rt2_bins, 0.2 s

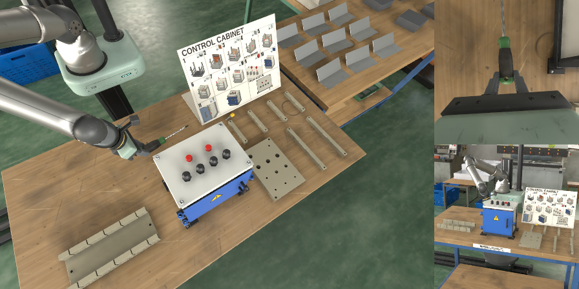R 504 41 61, -1 39 -92, 99 10 3, 31. Base. Camera 933 76 750, -40 26 -88, 52 85 2

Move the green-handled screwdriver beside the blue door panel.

0 127 121 129 130 131 118 255 128 128 128
